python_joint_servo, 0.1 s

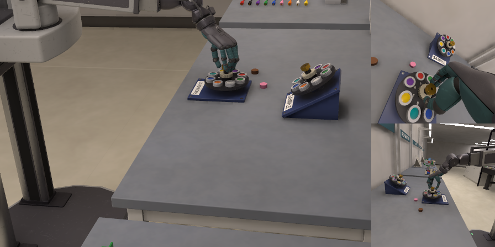R joints -5 82 41 -22 -52 37, 667 17 93, -2 -1 -100, 92 -40 -1, 35, tips 15 22 122, 21 72 123, 4 72 123, -12 73 119, -28 74 108. Torso joints 708. Base. Camera 969 -1817 831, -21 87 -45, 98 20 -7
arm.servo_j([-0.094, 1.430, 0.041, -0.387, -0.905, 0.654])
arm.gripper.move(0.035)
arm.move_thumb(0.015, 0.022, 0.122)
arm.move_index(0.021, 0.072, 0.123)
arm.move_middle(0.004, 0.072, 0.123)
arm.move_ring(-0.012, 0.073, 0.119)
arm.move_little(-0.028, 0.074, 0.108)
torso.move(0.708)
base.move(0.000, 0.000, 0.000)

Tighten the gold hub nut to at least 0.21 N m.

arm.servo_j([0.006, 1.428, 0.035, 0.035, -0.792, -0.061])
